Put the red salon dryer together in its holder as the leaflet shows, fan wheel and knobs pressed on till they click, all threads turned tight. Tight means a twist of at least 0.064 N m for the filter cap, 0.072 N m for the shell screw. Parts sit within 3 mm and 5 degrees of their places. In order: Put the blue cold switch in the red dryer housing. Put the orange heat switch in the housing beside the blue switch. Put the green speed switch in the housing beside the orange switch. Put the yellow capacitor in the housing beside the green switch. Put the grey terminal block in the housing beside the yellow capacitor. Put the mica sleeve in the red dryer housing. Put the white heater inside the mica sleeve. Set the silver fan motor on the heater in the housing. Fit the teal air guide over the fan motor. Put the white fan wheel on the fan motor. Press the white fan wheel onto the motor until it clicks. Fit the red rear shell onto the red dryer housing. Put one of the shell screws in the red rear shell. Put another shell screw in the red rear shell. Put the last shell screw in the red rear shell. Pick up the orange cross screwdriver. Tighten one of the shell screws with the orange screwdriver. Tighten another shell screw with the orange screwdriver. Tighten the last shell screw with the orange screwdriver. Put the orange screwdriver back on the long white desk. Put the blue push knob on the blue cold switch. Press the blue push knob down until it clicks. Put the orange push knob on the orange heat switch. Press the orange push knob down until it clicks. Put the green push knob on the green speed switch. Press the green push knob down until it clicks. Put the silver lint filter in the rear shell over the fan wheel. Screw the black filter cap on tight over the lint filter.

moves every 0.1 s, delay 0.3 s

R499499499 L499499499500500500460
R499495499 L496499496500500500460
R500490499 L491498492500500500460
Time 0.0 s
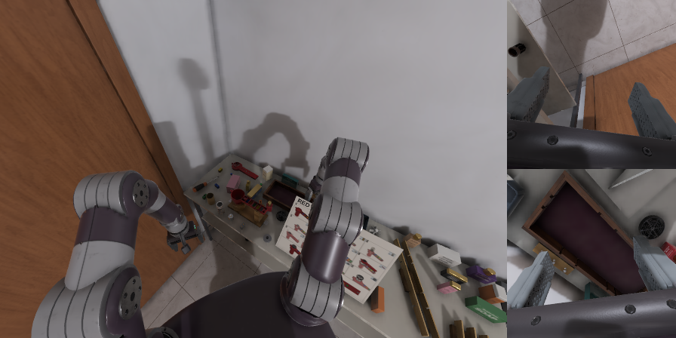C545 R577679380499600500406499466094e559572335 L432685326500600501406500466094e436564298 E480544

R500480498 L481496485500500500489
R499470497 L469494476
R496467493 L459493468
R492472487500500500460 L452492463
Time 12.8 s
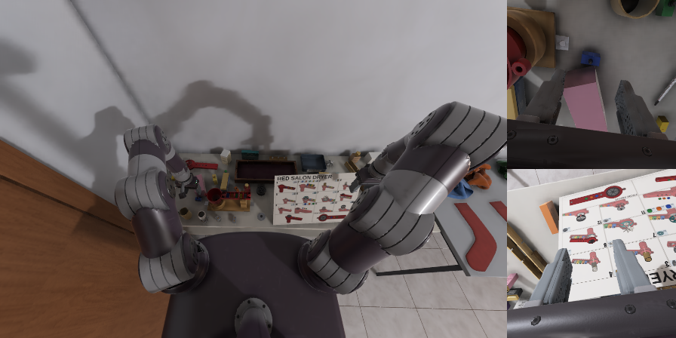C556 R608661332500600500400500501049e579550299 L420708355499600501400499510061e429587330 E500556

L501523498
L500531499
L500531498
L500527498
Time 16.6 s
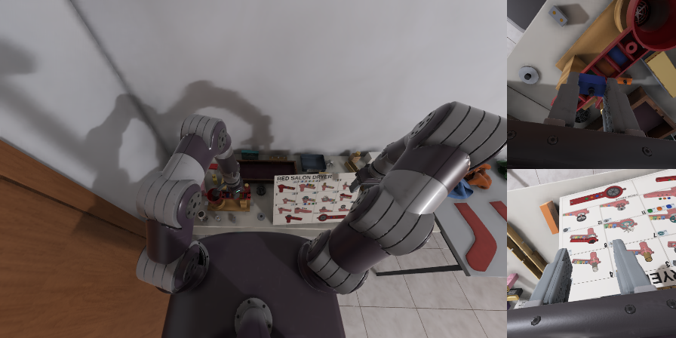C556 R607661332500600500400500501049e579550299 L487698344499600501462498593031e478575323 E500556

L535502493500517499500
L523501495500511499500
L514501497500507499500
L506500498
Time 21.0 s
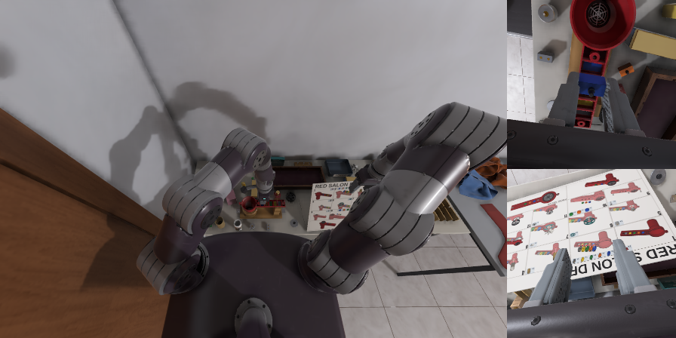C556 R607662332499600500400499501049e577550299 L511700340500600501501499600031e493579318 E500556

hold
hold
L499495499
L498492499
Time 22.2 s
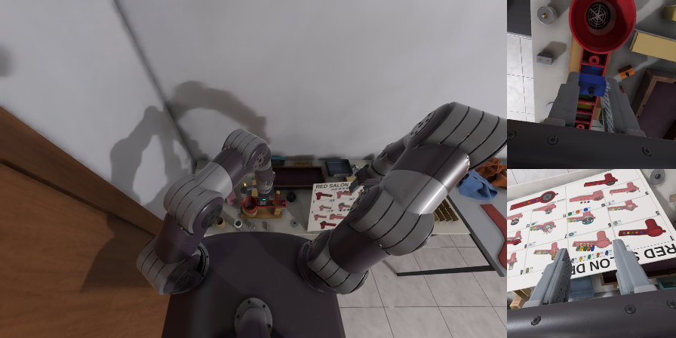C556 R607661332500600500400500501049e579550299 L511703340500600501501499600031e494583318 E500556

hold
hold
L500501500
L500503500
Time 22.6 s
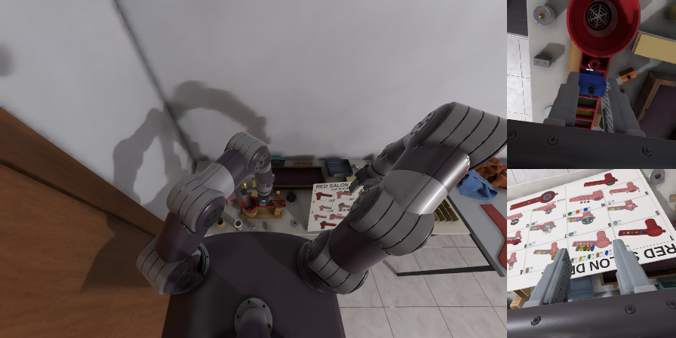C556 R607661332500600500400500501049e579550299 L512705340500600501501499600031e495584319 E500556

L500506500
L499507499
L499506499
L499504499
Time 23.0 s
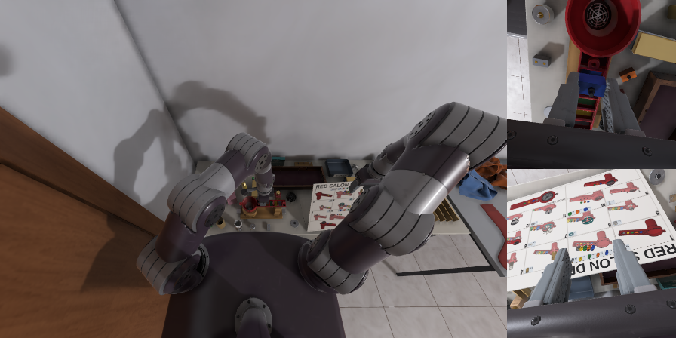C556 R607661332500600500400500501049e579550299 L512707340500600501501499600031e495586319 E500556

hold
hold
hold
L499501499
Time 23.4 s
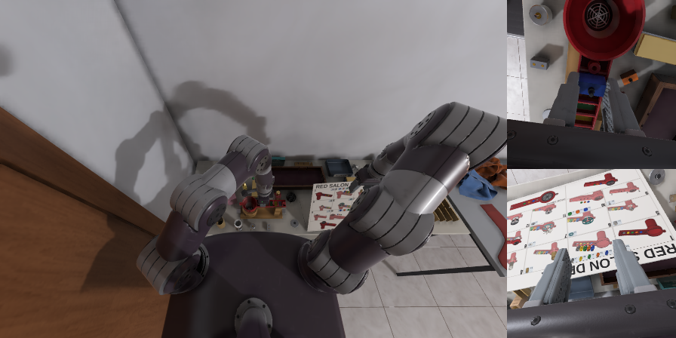C556 R607661332500600500400500501049e579550299 L512709340500600501501499600031e496587319 E500556

R498499499500500500511 L499502499
R493500499500501500500 L499502499
R487502498500503500500 L499502500500500500510
R476505497500506500500 L499501499500500500506
R464509497500509500500 L499498499
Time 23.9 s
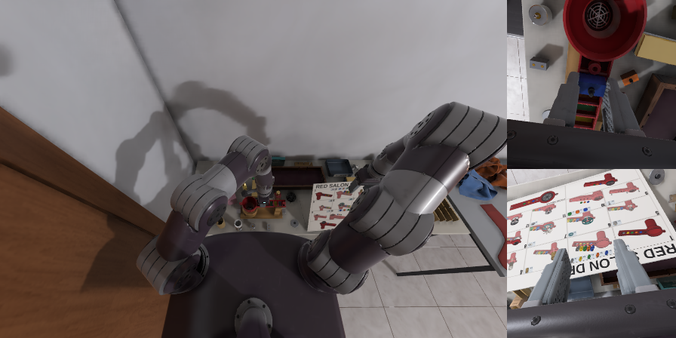C556 R606662332499600500400499502060e578550299 L512710340500600501501499600031e496588320 E500556

R453512497501512500500 L499492499
R446515497501514500500 L499487499
R443518500500515500500 L499486499
R443521503500516501500 L499487499
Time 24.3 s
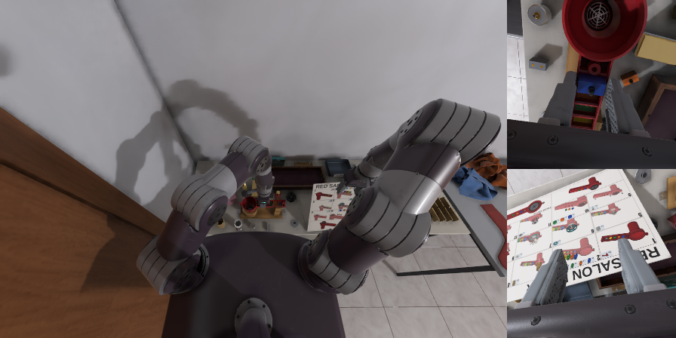C556 R589667331500600500402500518060e572549301 L512708340500600501501499600037e496587319 E500556

R444524507501516501500 L498487499
R446528511501515501500 L495488498500500500525
R449530515501515501500 L484492495
R452531518501514501500 L471497492500499500500
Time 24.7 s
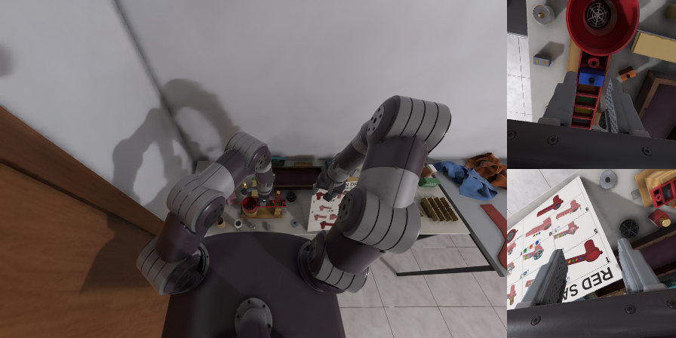C556 R568676333501600500408501538060e560553309 L512703340500600501501499600037e495582318 E500556

R455533522501514501500 L457504488500498500500
R457535525501514501500 L446511485500498500500
R460536528501513501500 L440514484500498500500
R464537530501512501500 L439514483499498501500
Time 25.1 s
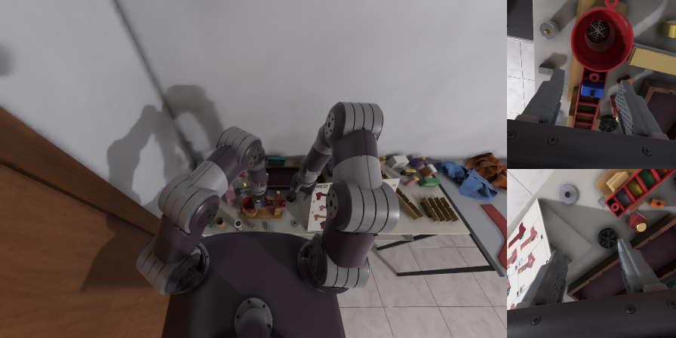C556 R547690341501600500418501557060e547565322 L500702337500600502499498600062e488579320 E500556

R467536530501511501500 L439514482499498501500
R470532527501510501500 L440513483500498501500
R476526521501509501500 L441513484500498501500
R481520517501507501500 L444512485500498501500
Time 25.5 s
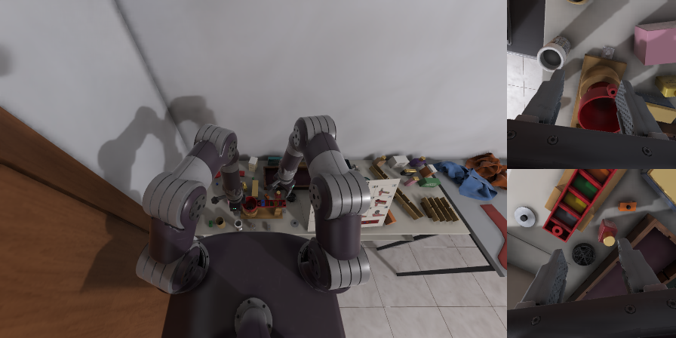C556 R532706353501600500430501572060e536583331 L474709330501600501496500600062e471583323 E500556

R488514512501504501500 L454511486
R493508507501502500500 L464509489500499501500
R497503503 L476505492
L486503495500499502500
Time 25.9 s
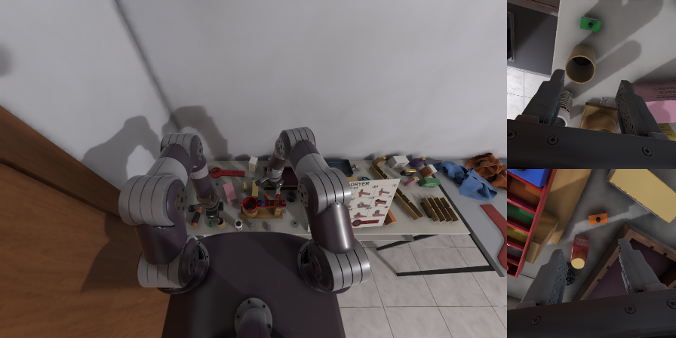C556 R524716361500600499438501579060e530594335 L450715324501600500493500600062e449588324 E500556

L494501498e502504457
Le507503453
L501499498500500500500
Le506503464
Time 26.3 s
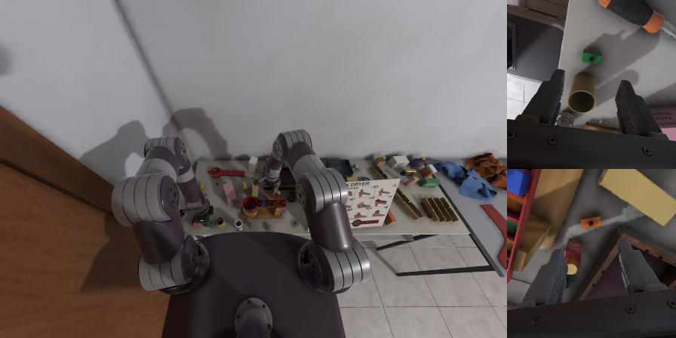C556 R523717362501600500439500579060e530596335 L442717322499600500492500600062e442590322 E500556

Le507503465
Le507503465
Le507503465
R502500499 L501499500e508503461
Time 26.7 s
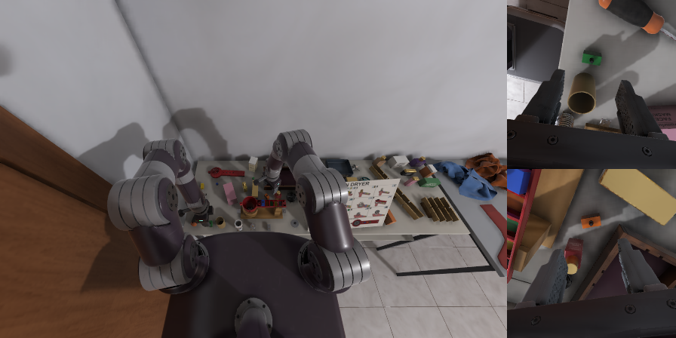C556 R523717362500600500439500579060e530596335 L442717322499600500492500600062e442590321 E500556

L502499500
R502499499 Le506502478
Le504502483
Le504502483
Le504502482
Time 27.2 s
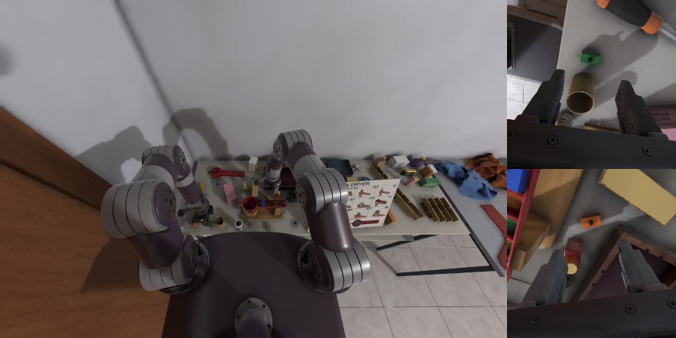C556 R523717363500600500439500579060e530596335 L442716322499600500492500600062e443590317 E500556

hold
hold
R497504497500501501477
R494510496
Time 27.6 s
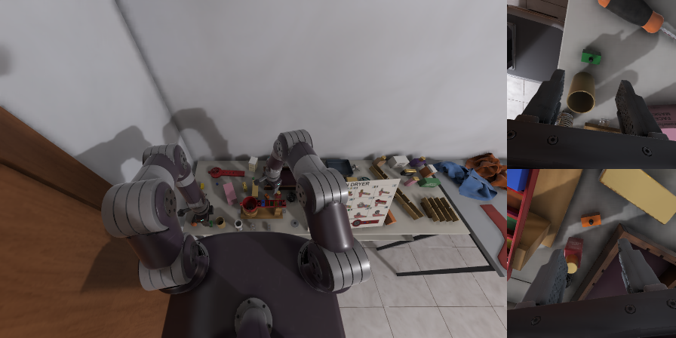C556 R523717363500600500439500579060e530596335 L442717322500600500492500600062e443590317 E500556

R495522496
R497531497
R498532498
R499528499
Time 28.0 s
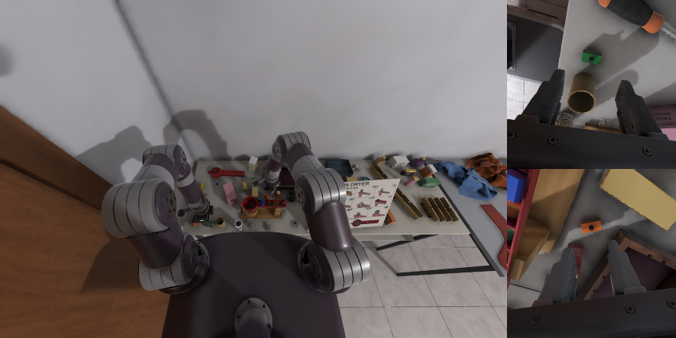C556 R521722362500600500440500580037e529601336 L442717322499600500492500600062e443590317 E500556

R501523499
R501517498
R500511499
R500507499
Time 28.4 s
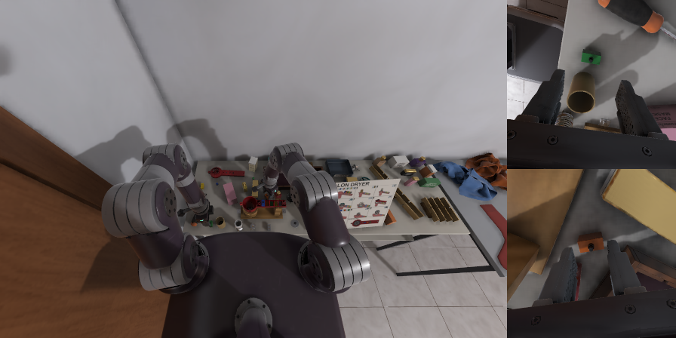C556 R521735361500600500440500580037e528613336 L442717322499600500492500600062e443590317 E500556

hold
hold
hold
R501499500500500500488
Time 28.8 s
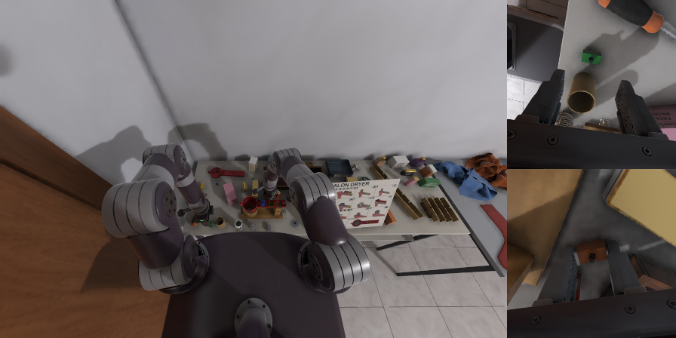C556 R521739361500600500440500580037e528617336 L442717322499600500492500600062e443590317 E500556

hold
hold
R500499499
hold
